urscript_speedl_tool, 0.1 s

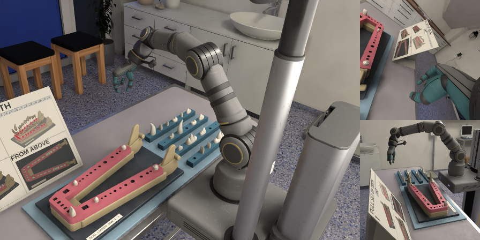R -175 573 1079, 0 100 0, -96 0 -29, 12, tips 13 22 104, 12 58 105, 6 36 62. Base. Camera 1608, 4 54 84, 100 -7 0

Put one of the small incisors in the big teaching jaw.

speedl(in_tool([-0.004, -0.260, 0.080, -0.06, 0.06, -0.89]), a=5)
rq_move(216)
set_thumb([0.000, 0.000, 0.000])
set_index([0.000, 0.000, 0.000])
set_middle([0.000, 0.000, 0.000])
set_base([0.000, 0.000, 0.00])
